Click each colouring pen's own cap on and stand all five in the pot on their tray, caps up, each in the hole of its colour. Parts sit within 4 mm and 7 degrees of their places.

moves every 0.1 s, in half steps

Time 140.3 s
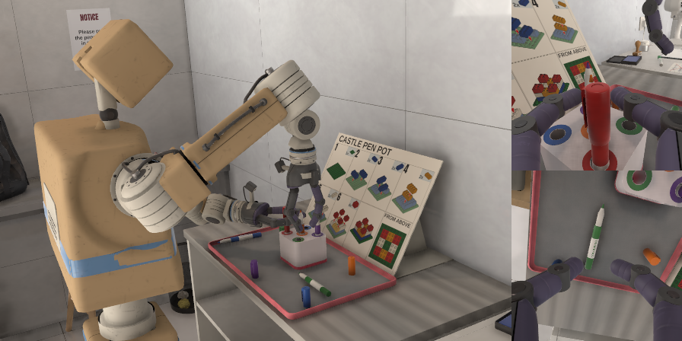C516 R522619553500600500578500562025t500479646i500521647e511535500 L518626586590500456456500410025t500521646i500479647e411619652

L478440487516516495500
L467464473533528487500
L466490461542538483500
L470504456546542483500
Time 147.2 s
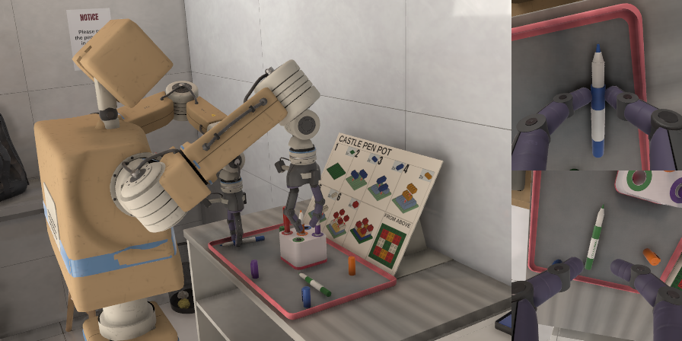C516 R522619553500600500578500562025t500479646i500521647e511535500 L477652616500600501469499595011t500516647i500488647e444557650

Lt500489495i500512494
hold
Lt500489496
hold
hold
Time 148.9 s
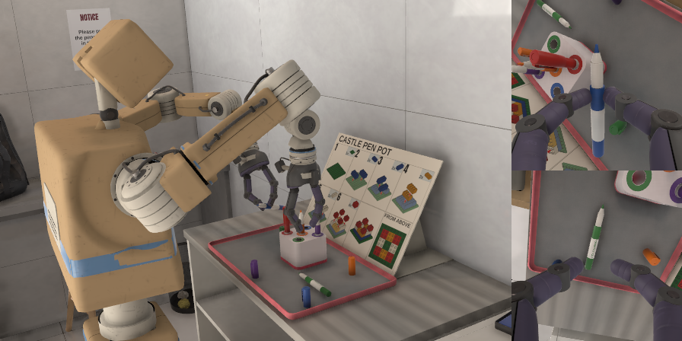C516 R522619553500600500578500562025t500479646i500521647e511535500 L501622606526578444416547526008t500513646i500488646e429561662

L546466478449462513500e501538507
L547468476448462515500
L547472476447466517500
L547474476445470517500
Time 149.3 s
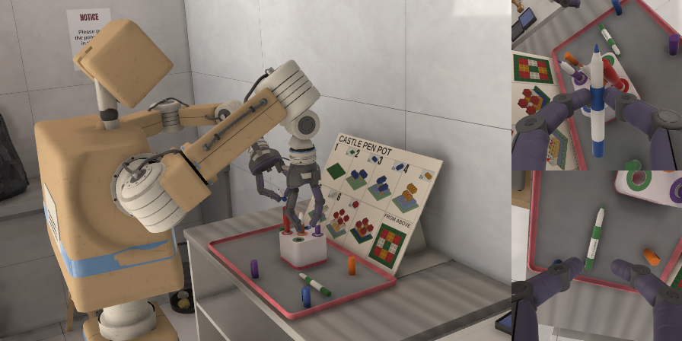C516 R522619553500600500578500562025t500479646i500521647e511535500 L512616601535556425408537485008t500513646i500488646e430570663

L546478478444474519500
L546484478445476522500
L547490476444478524500
L544498475445482522500
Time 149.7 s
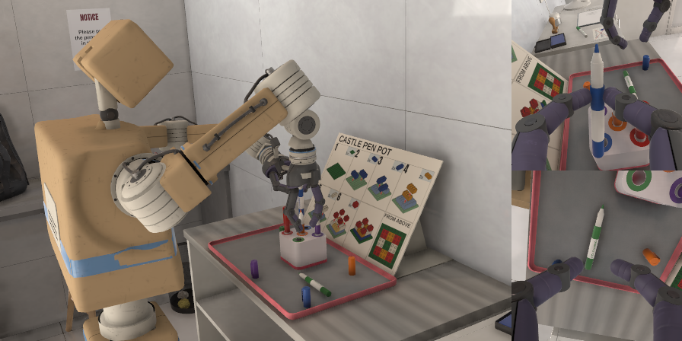C516 R522619553500600500578500562025t500479646i500521647e511535500 L522612596542528414409509459008t500513646i500488646e433584659

L526512484464490514500
L511522492486494506500
L501514494
L497504496
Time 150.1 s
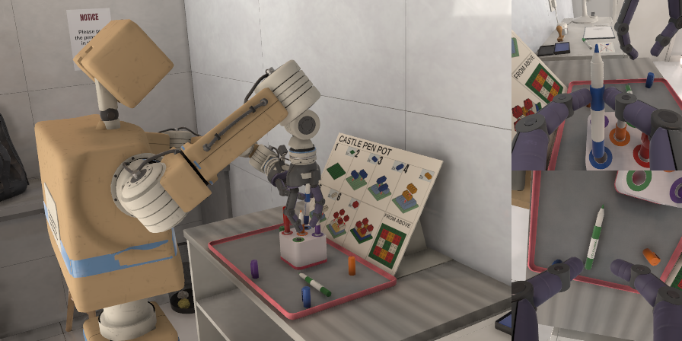C516 R522619553500600500578500562025t500479646i500521647e511535500 L525616594544520412411499455008t500513646i500488646e435591656

hold
hold
L497502496497500501500
L497508496496498503500
L497508496
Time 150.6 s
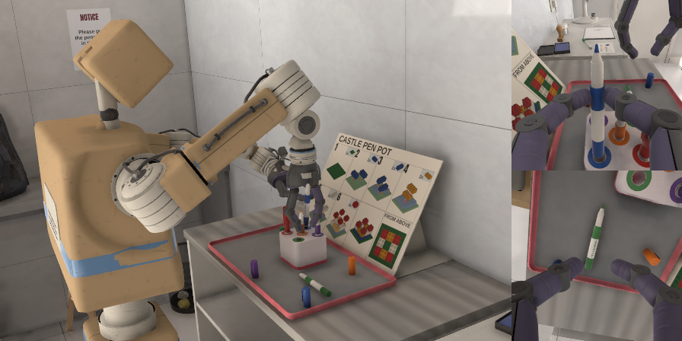C516 R522619553500600500578500562025t500479646i500521647e511535500 L525617594544519412411498455008t500513646i500488646e435593656

L497506496
L499504497
L500502496
L497500496496500498500
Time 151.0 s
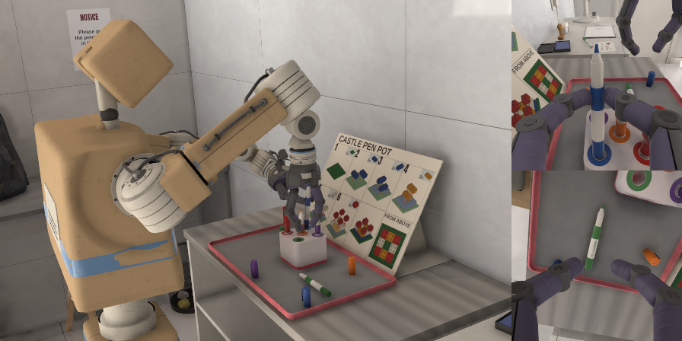C516 R522619553500600500578500562025t500479646i500521647e511535500 L525618594544519413411498454008t500513646i500488646e435593655

L496500500493500496500
L495502506487500494500
L493502510484500492500
L493500505489500495500
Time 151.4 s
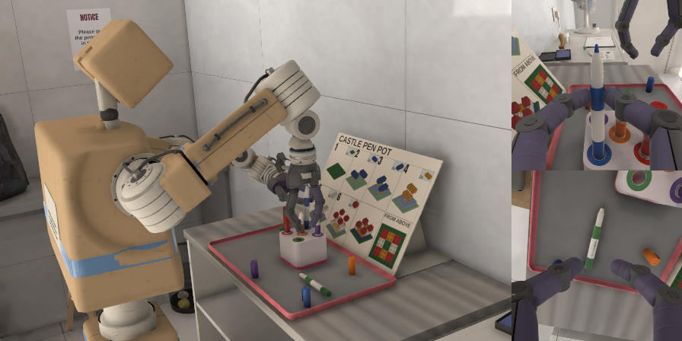C516 R522619553500600500578500562025t500479646i500521647e511535500 L525619595545512411411497455008t500513646i500488646e434597654

hold
hold
hold
L496504503493500496500
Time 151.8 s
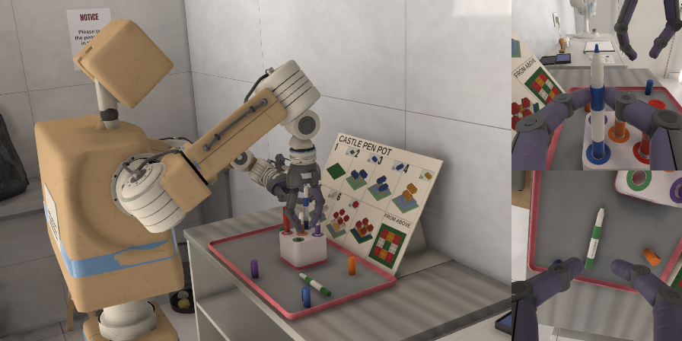C516 R522619553500600500578500562025t500479646i500521647e511535500 L524619596545508411411497455008t500513646i500488646e433598654

L495512506489500495500
L493528505489500495500
L495540502493502496500
L496550500496500498500
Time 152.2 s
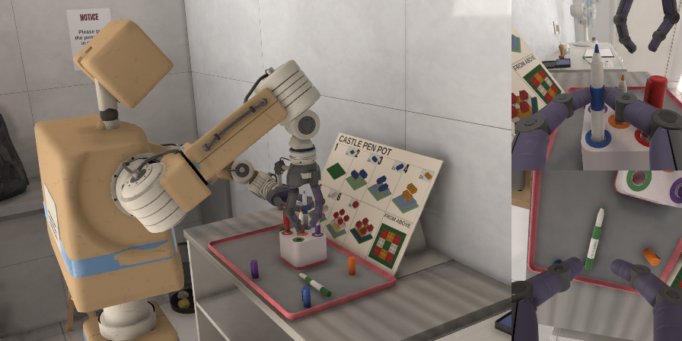C516 R522619553500600500578500562025t500479646i500521647e511535500 L523627598544500410410497456008t500513646i500488646e434602651

L497552496
L497538496
L499518497t500492497i500514494
L496506498
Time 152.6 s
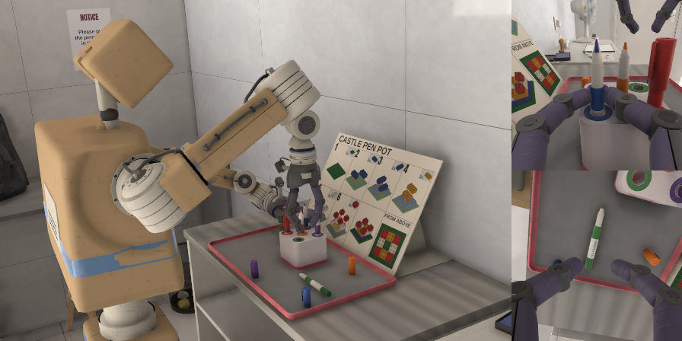C516 R522619553500600500578500562025t500479646i500521647e511535500 L523634598545500411411497455008t500514646i500489646e436605648

L497500496
hold
hold
R497526496 Lt500493498i500510496
R496556498 Lt500498499i500504499
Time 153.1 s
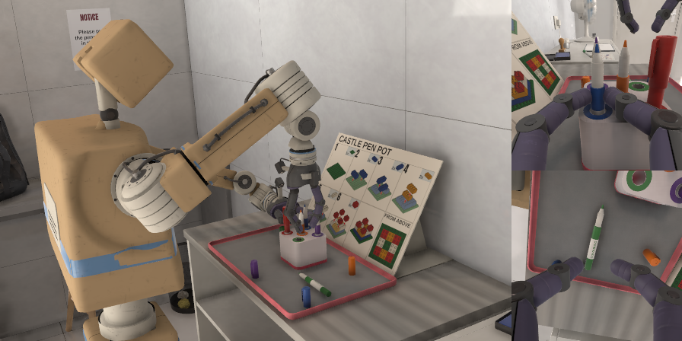C516 R521621553500600500578500562025t500479646i500521647e512537500 L523634597545500411411497455009t500514646i500489646e436606647

R499578497 Lt500501500i500499500
R499582497 L498492499t500503500i500497500
R497568496 L496472498t500505500i500495500
R496544498 L496450498t500507500i500491500
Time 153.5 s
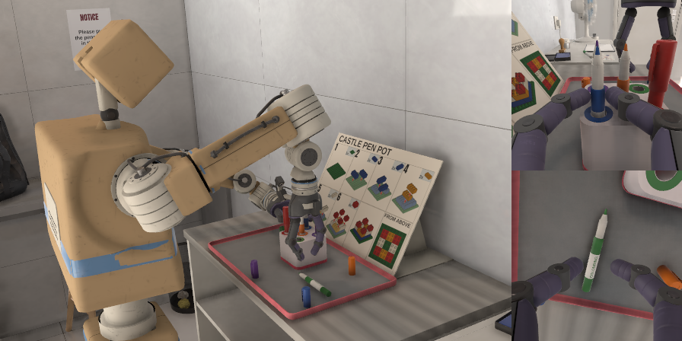C516 R522636553499600500578501562025t500479646i500521647e516547503 L524633598545500411411497455013t500516647i500487647e435605649

R498520499 L495430502t500505499i500493500
R499506497 L492418507502502496500t500502499i500496500
L488432516519504480500
L483458521537504465500e490442538
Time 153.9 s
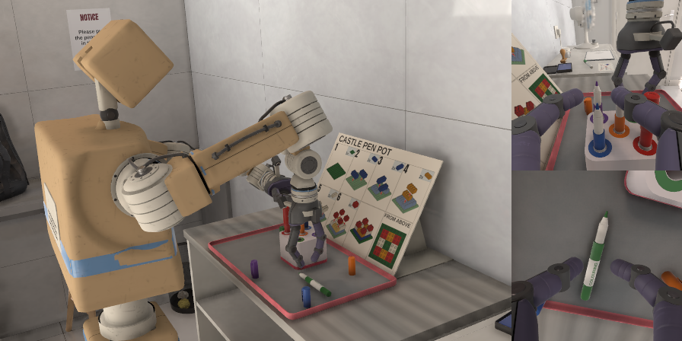C516 R521641553500600500578500562025t500479646i500521647e517549503 L522618600544502410410505456025t500521646i500480647e432599655

L485478517548506457500
L487492514549508455500
L489496513549510455500
L489498513549512455500
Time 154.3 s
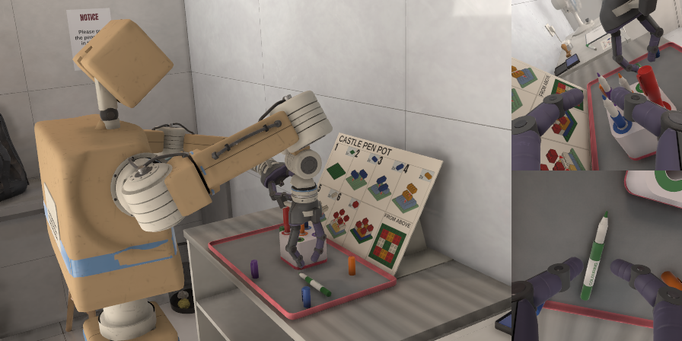C516 R521641553500600500578500562025t500479646i500521647e517549503 L520616604543520412417548471025t500521646i500480647e429587661

L488498510549514455500
L488496510551518456500
L488496510550520458500
L488496510550524458500
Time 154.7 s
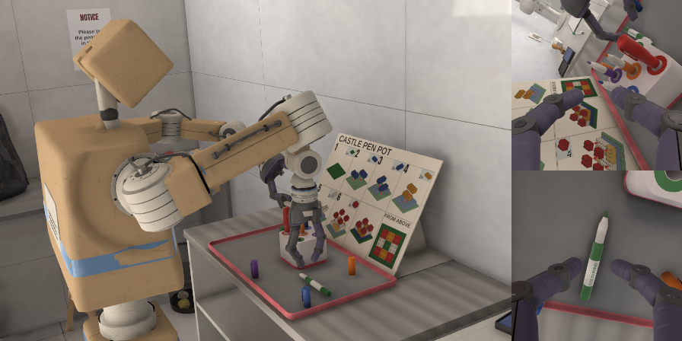C516 R521641553500600500578500562025t500479646i500521647e517549503 L517616607542538418438578504025t500521646i500480647e428577664

L488498510549526459500
L490498511548528461500
L488498510547532463500
L488498510549534464500
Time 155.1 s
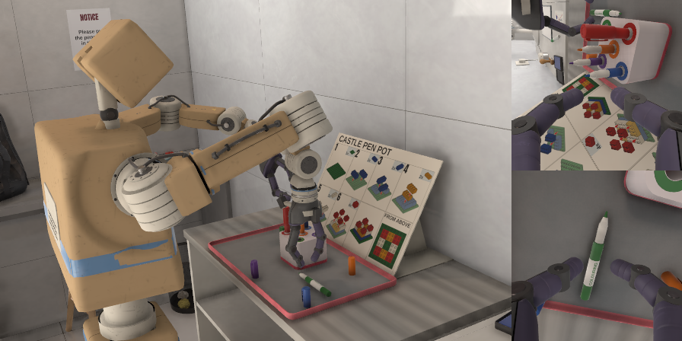C516 R521641553500600500578500562025t500479646i500521647e517549503 L515617610539554425468584544025t500521646i500480647e429566663

L488498510548536466500e512442486
L489496508548540466500
L491496509547540467500
L489498508545542471500
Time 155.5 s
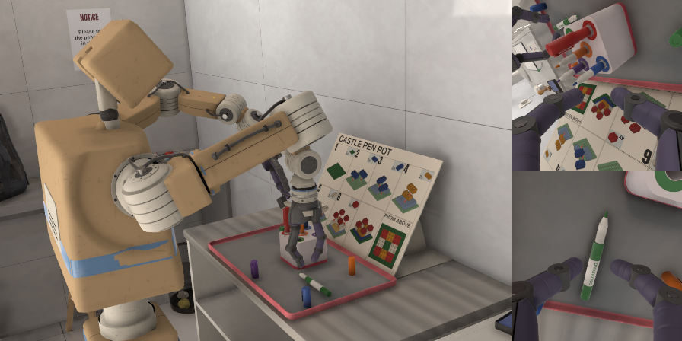C516 R521641553500600500578500562025t500479646i500521647e517549503 L514617613536567435501570572025t500521646i500480647e430555660

L488498510545546473500
L488498510544546475500
L490498511543548476500
L489498508542552478500e522468469
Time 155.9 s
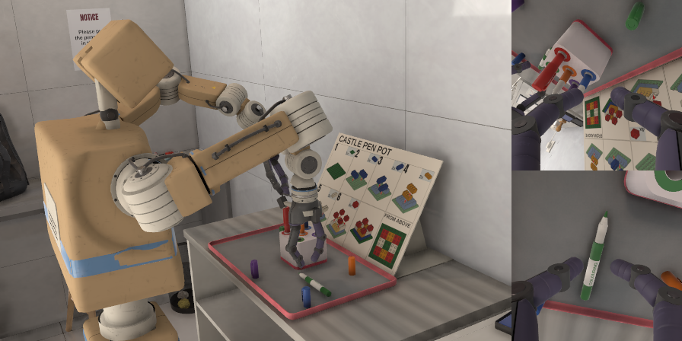C516 R521641553500600500578500562025t500479646i500521647e517549503 L511618616531579448539539583025t500521646i500480647e432545655

L489498508540552482500e520478472
L489498508539550484500e519478471
L492498507534544485500e516484477
L493498505525534490500e513488482
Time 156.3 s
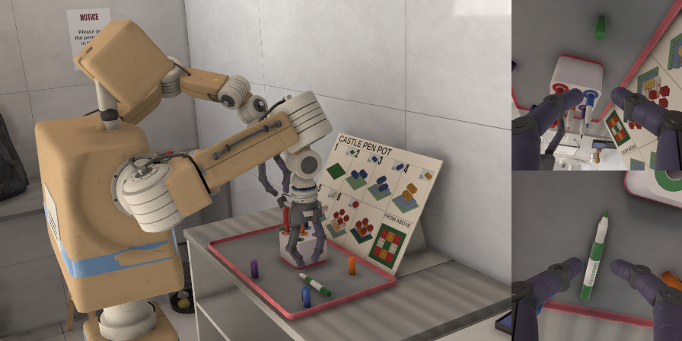C516 R521641553500600500578500562025t500479646i500521647e517549503 L509619619525590463575506566025t500521646i500480647e435540650

L495498502514520494500e511494487
hold
L496498498502500501500
hold
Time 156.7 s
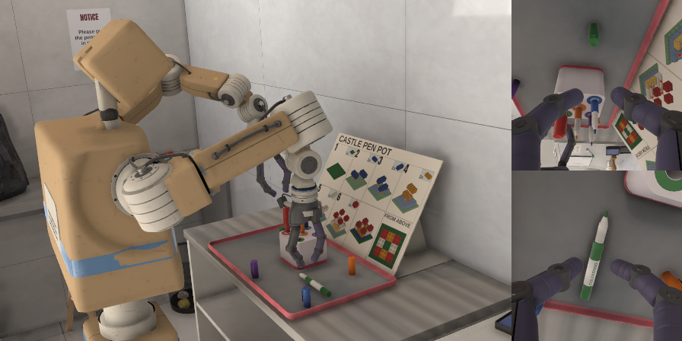C516 R521641553500600500578500562025t500479646i500521647e517549503 L509619620524591467580500559025t500521646i500480647e435539649

L499496497500500500500
hold
R499496497
hold
hold
R499498497
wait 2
R499516497500510500500
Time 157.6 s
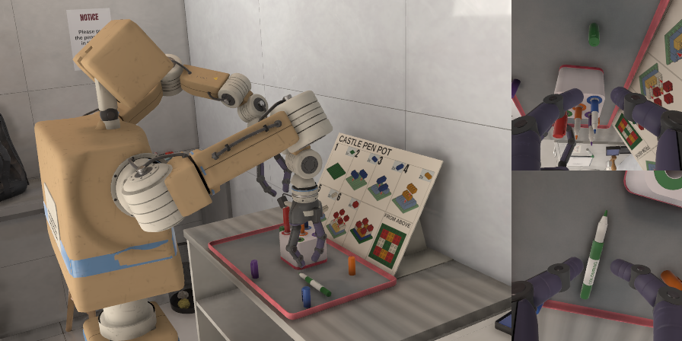C516 R522641553500600500578500562025t500479646i500521647e517549503 L509619619524591467580500559025t500521646i500480647e435539649

R499534497500520500500e505526509 L496498498
R499546497500524500500e506536510
R499548497500526500500e506540510
R497538496500518500500e506538505
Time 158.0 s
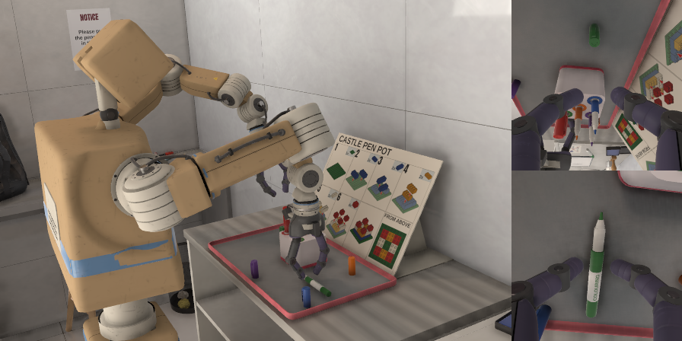C516 R522650553499600500588501548025t500479646i500521647e518556504 L509619620524591467580500559025t500521646i500480647e435539649

R497522496e506530501
hold
hold
hold
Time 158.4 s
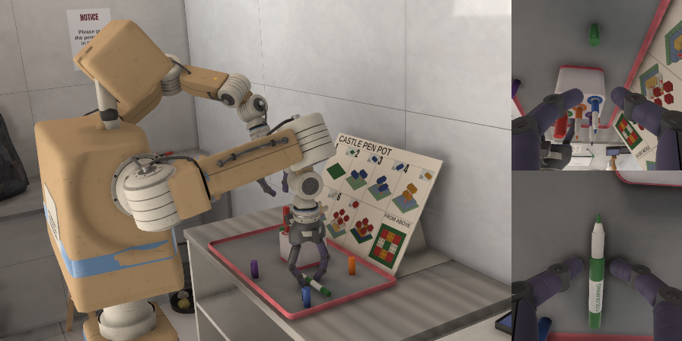C516 R522653553500600500589500546024t500479646i500520646e519559504 L509619620524591467580500559025t500521646i500480647e435539649

hold
Rt500504500i500496500
hold
hold
Rt500504500i500495500
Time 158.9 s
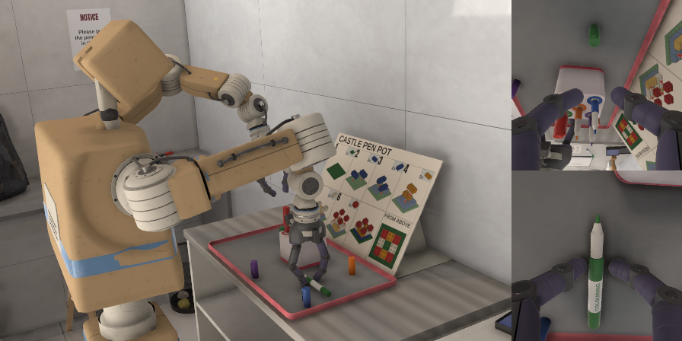C516 R522653553500600500589500546019t500483646i500519646e519559504 L509619620524591467580500559025t500521646i500480647e435539649

Rt500504500
Rt500504500i500500501
Rt500504500i500501500
Rt500504501
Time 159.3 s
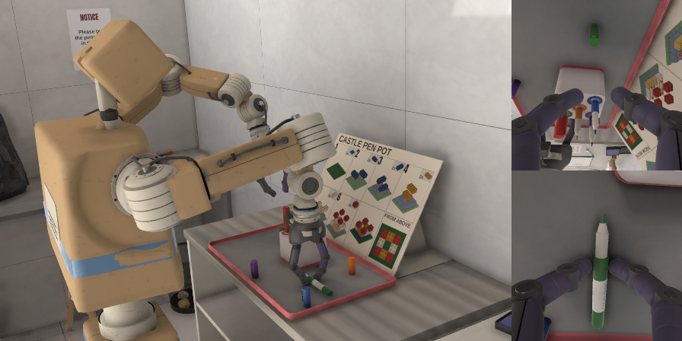C516 R522653553500600500589500546015t500488646i500519647e519559504 L509619620524591467580500559025t500521646i500480647e435539649

Rt500504501
Rt500505500
Rt500506500
Rt500503499i500495499
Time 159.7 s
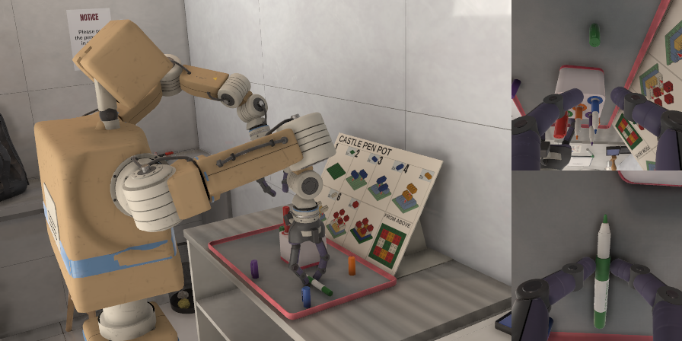C516 R521652553499600500589501546012t500491647i500520647e519559504 L508619620524591467580500559025t500521646i500480647e435539649

Rt500506497i500490497
Rt500509495i500486495
Ri500488496
hold
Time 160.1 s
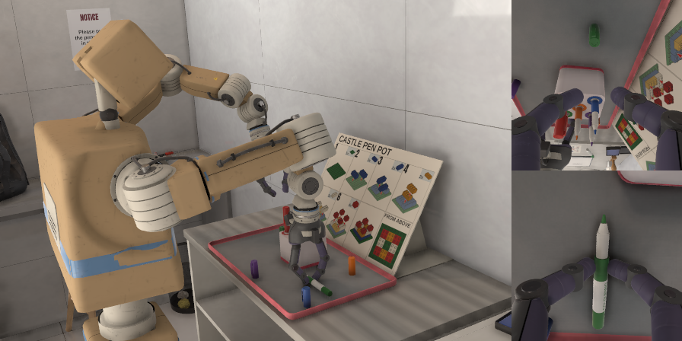C516 R522653553499600500589501546009t500491646i500517646e519559504 L509619620524591467580500559025t500521646i500480647e435539649

hold
R501482498
R500460500504500500500
R496436507518502504500
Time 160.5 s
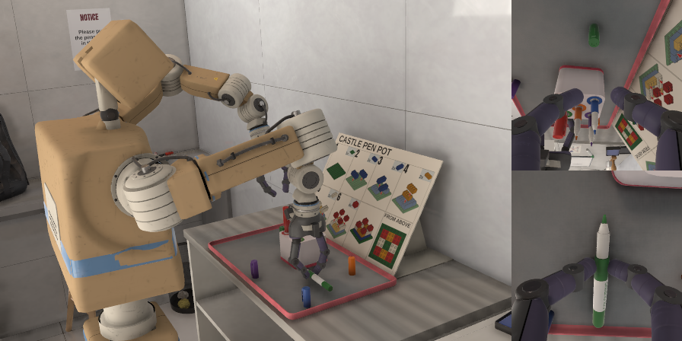C516 R522647553499600503589500545008t500492646i500517646e519557503 L509619620524591467580500559025t500521646i500480647e435539649

R495418515532504511500
R495416524547504518500
R494422530556506523500
R495428533559506525500e519528393
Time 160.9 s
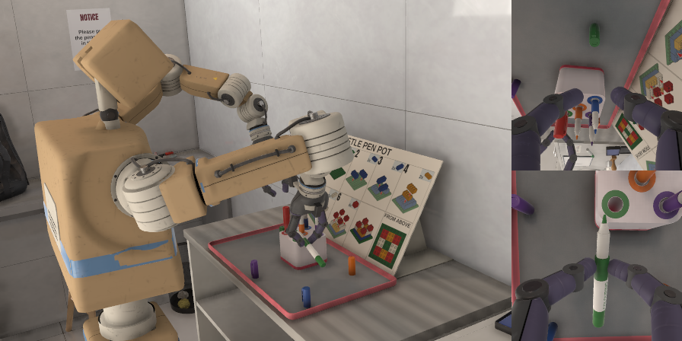C516 R520630560486591538591496541008t500492646i500517646e524555483 L509619619524591467580500559025t500521646i500480647e435539649

R495436533559506525500e511540405
R495442533559506525500 L498498499
R494450535561504525500
R493458537561504525500
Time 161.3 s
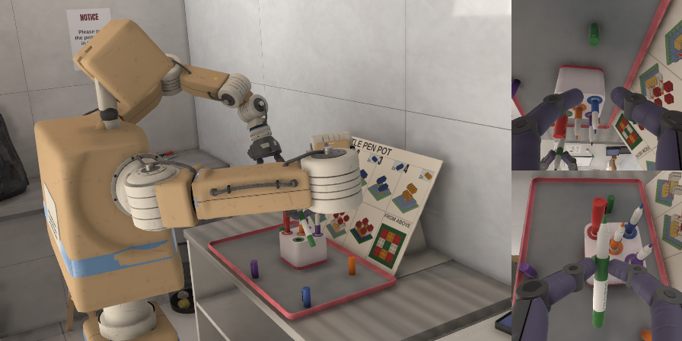C516 R519617569474563573593496536008t500492646i500517646e525566464 L509619619524591467580500559025t500521646i500480647e435539649

R493464537560504527500
R491476536560504527500
R491492536557502525500
R496510522539502517500e490568506
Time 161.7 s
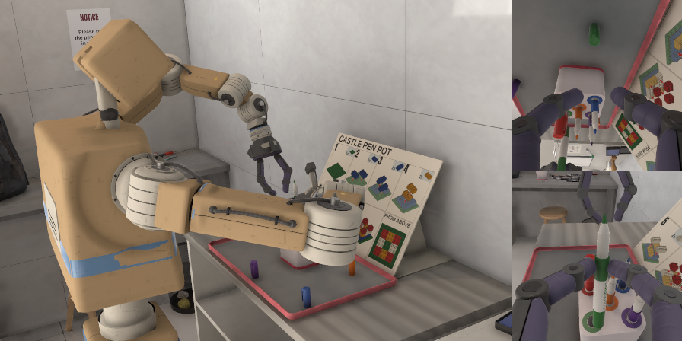C516 R518613577468524592594500533008t500492646i500517646e523584458 L509619619524591467580500559025t500521646i500480647e435539649

R496522509516502508500
R496518503505500503500
R496506500502500501500
R497500501
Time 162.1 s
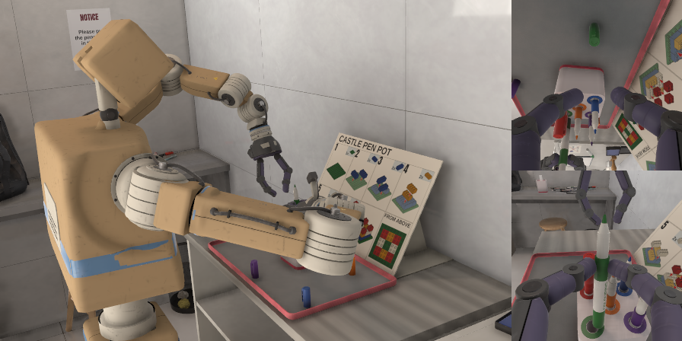C516 R518616577468519593595501533008t500492646i500517646e522589458 L509619619524591467580500559025t500521646i500480647e435539649

hold
R496498500
R490498497
R487498494
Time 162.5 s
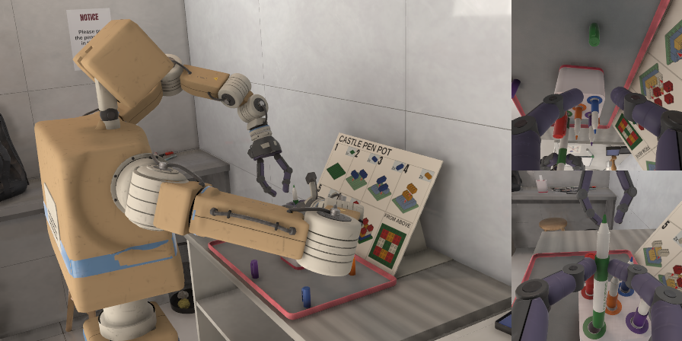C516 R517616577468519593595501532008t500492646i500517646e522589458 L509619619524591467580500559025t500521646i500480647e435539649

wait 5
R497496501
hold
hold
hold
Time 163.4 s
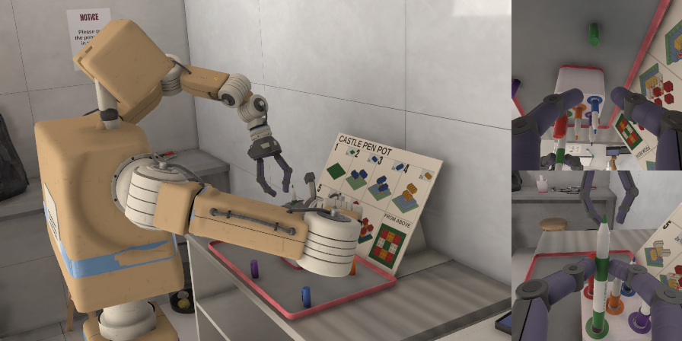C516 R517616577468519593595501532008t500492646i500517646e522589458 L509619619524591467580500559025t500521646i500480647e435539649

R496502500
R496508500
R496510498
R496506498
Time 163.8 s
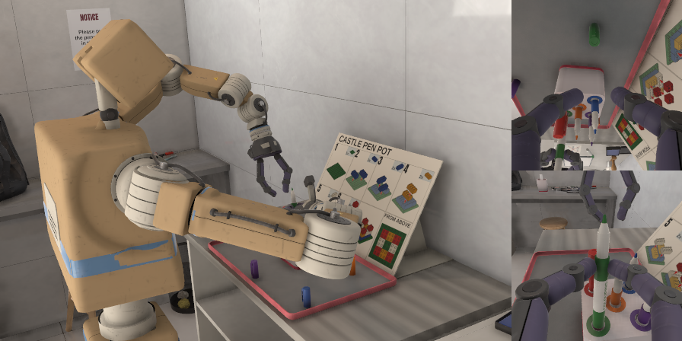C516 R516617577468519593595501532008t500492646i500517646e522590458 L509619619524591467580500559025t500521646i500480647e435539649

R497504501
R496502503502500501500
R497500501506500501500
R499500497510500503500
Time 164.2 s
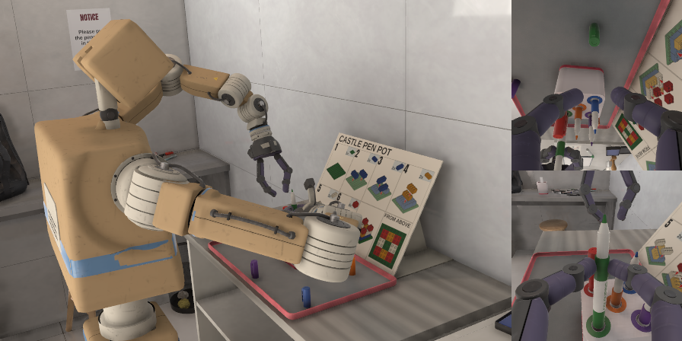C516 R516619577468516593595500532008t500492646i500517646e522592458 L509619619524591467580500559025t500521646i500480647e435539649

R500502491513500504500
R503502486517500506500
R501500489512500503500
hold
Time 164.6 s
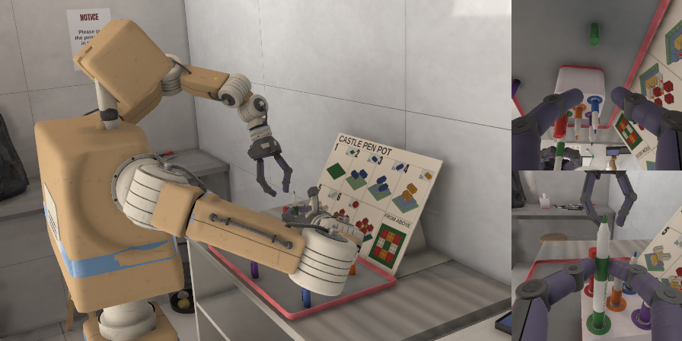C516 R517619575467507594595501533008t500492646i500517646e520596456 L509619619524591467580500559025t500521646i500480647e435539649

hold
R500504496505500503500
R500512491512500503500i500488496
R500528491510500503500
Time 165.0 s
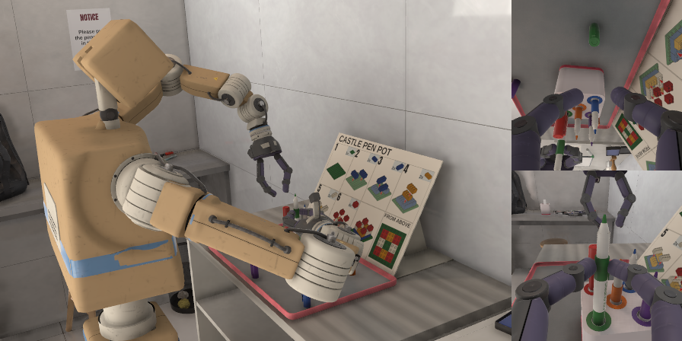C516 R517620575467503594595501533008t500492646i500517646e519599456 L509619619524591467580500559025t500521646i500480647e435539649

R499542493506500501500
R497552496504500502500
R497552501
R497538501
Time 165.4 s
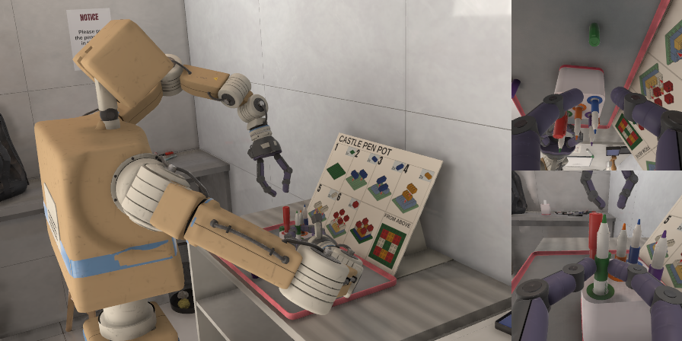C516 R517631574467499594594501533008t500492646i500517646e516605459 L509619619524591467580500559025t500521646i500480647e435539649

R498520499
R498506499
hold
hold
hold
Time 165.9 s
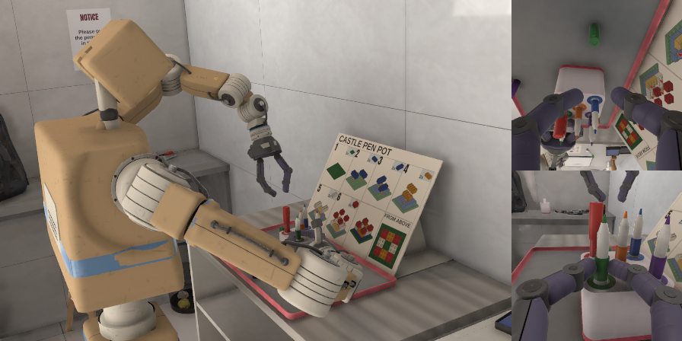C516 R517634574467500595595501533008t500492646i500517646e516607459 L509619619524591467580500559025t500521646i500480647e435539649

Rt500504499i500494498
Rt500501500i500499500
Rt500498500i500502500
Rt500496499i500504500
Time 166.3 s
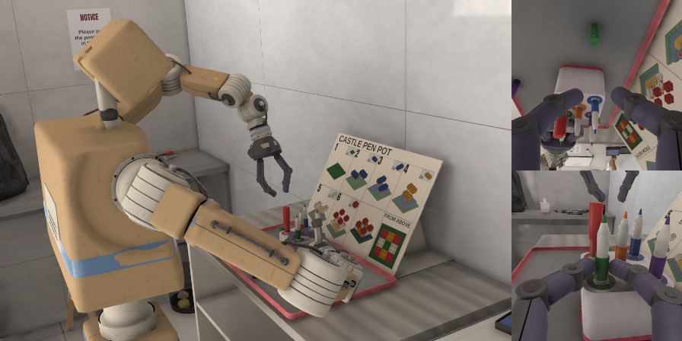C516 R517634574467500595595501533012t500490646i500519646e516607459 L509619619524591467580500559025t500521646i500480647e435539649

Rt500486500i500509500
Rt500486500
Rt500490500i500503500
Rt500497500i500498500
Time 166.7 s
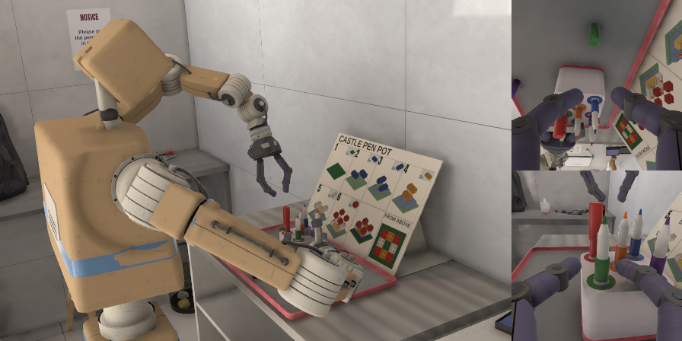C516 R517634574467500595595501533032t500477646i500526646e516607459 L509619619524591467580500559025t500521646i500480647e435539649

R496486498
R496464498e509480495
R499440497e512468488
R502422492e514462480
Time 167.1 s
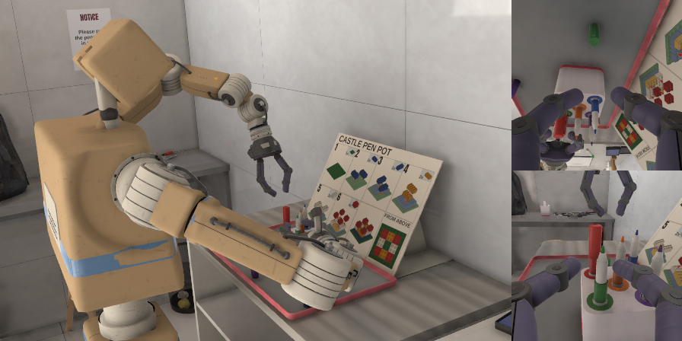C516 R517627574468500595595501532029t500477646i500523646e517603457 L509619619524591467580500559025t500521646i500480647e435538649

R503428481500498487500
R502450468502496463500
R503472462505492445500
R500492464505490436500
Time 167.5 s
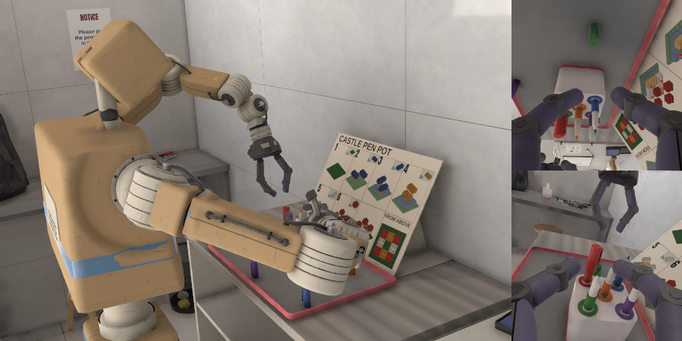C516 R518617568466506594591478535029t500477646i500523646e519593450 L509619619524591467580500559025t500521646i500480647e435539649

R498502468504490433500
R498504468504488433500
R498504468504486433500
R498506468504484433500e502460487
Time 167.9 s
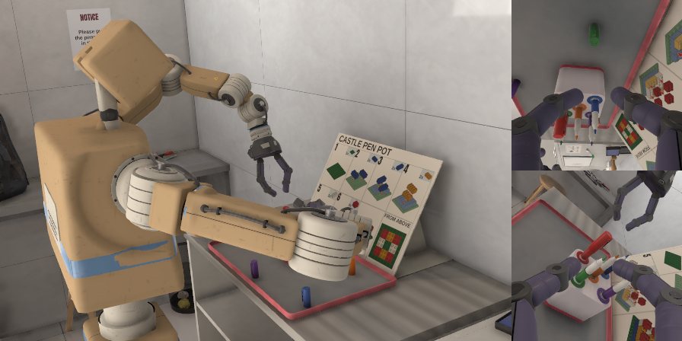C516 R519619560465522591561432540029t500477646i500523646e519585445 L509619619524591467580500559025t500521646i500480647e435539649

R498506468504480433500e504458493
R498504468503478435500
R497504470504476437500
R497504470503474439500
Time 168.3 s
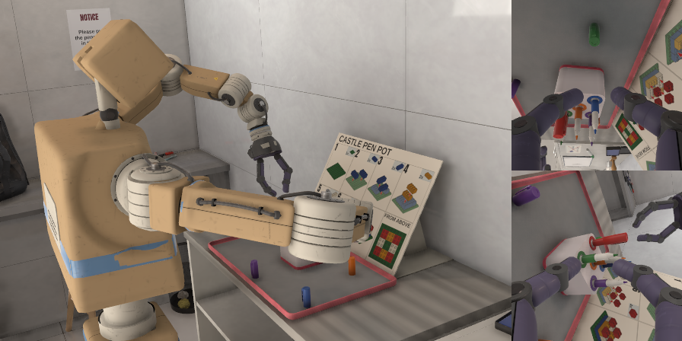C516 R519621553465535587522413544029t500477646i500523646e518577442 L509619619524591467580500559025t500521646i500480647e435539649

R497506470504472437500
R499506470504470437500
R497506470503468439500
R497504470501466443500
